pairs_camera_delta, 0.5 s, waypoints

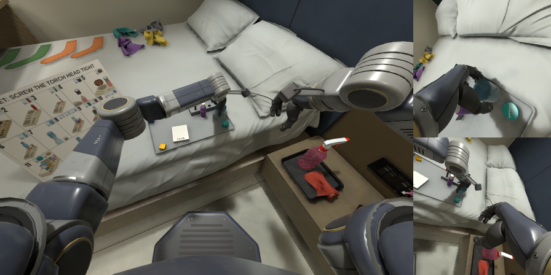R 214 -52 441, 0 58 82, -8 -81 58, 41, tips 14 19 125, 23 75 126, 6 75 125, -10 40 66, -21 39 59. L 67 -141 731, 0 58 81, -13 81 -58, 64, tips 15 -7 124, 24 -86 125, 6 -87 125, -10 -40 66, -21 -39 60. Base. Head 0 54. Camera 760, 0 -58 -82

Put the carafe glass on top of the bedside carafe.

R: position x=+0 y=+0 z=+0 rotation rx=-0.4 ry=-0.3 rz=-0.3 grip=+1 thumb thumb_x=+0 thumb_y=+0 thumb_z=+0 index index_x=+0 index_y=+0 index_z=+0 middle middle_x=+0 middle_y=+0 middle_z=+0 ring ring_x=+0 ring_y=-1 ring_z=+0 little little_x=+0 little_y=+0 little_z=+0 | L: position x=+0 y=+0 z=+0 rotation rx=+0.2 ry=+0.1 rz=-0.2 grip=-18 thumb thumb_x=+0 thumb_y=-9 thumb_z=+0 index index_x=+0 index_y=+11 index_z=+0 middle middle_x=+0 middle_y=+11 middle_z=+0 ring ring_x=+0 ring_y=+0 ring_z=-1 little little_x=+0 little_y=+0 little_z=+0 | base forward=+0 left=+0 turn_left=+0.0
